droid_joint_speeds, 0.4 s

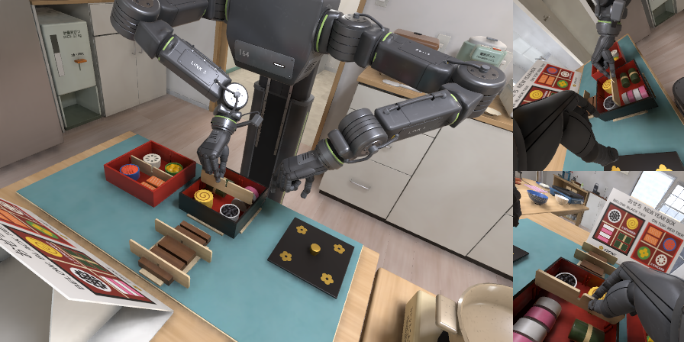R joints 89 7 -122 115 29 -74 140, 419 78 815, 8 28 -96, 100 -7 6, 0, tips 13 33 105, 14 45 106, 6 37 56, -8 35 49, -18 34 45. L joints 80 80 -97 118 102 -44 -37, 418 259 871, 0 0 -100, -43 90 0, 37, tips 13 -5 105, 12 -73 105, 5 -36 62, -8 -34 55, -18 -33 50. Torso joints 682. Base. Camera 927 381 1281, -75 -31 -59, -48 86 17

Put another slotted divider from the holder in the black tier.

[-0.01, -0.04, -0.01, -0.03, 0.01, -0.04, -0.02, 1.00, 0.000, 0.000, 0.000, 0.000, 0.000, 0.000, 0.000, 0.000, 0.000, 0.000, 0.000, 0.000, 0.000, 0.000, 0.000, 0.00, 0.00, 0.00, 0.00, 0.00, 0.00, 0.00, 0.55, 0.000, 0.000, 0.000, 0.000, 0.000, 0.000, 0.000, 0.000, 0.000, 0.000, 0.000, 0.000, 0.000, 0.000, 0.000, 0.000, 0.000, 0.000, 0.000]
